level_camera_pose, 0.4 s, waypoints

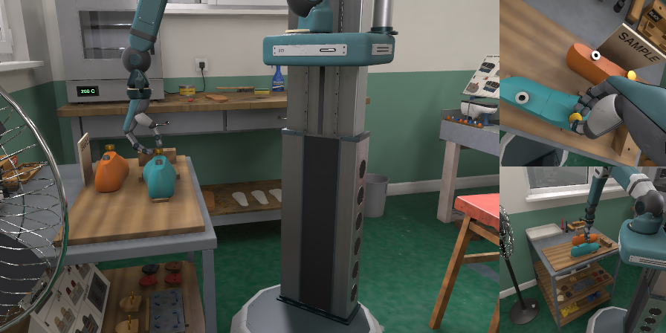R -268 252 1085, 60 80 -3, -80 60 4, 17, tips 16 31 124, 24 63 126, 7 63 125. Base. Camera 369, 0 28 96, 100 1 0
R433563521560580497420560504017t500500500i500500500m500500500 B500500500

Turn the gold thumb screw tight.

R434563519538580547450560438017
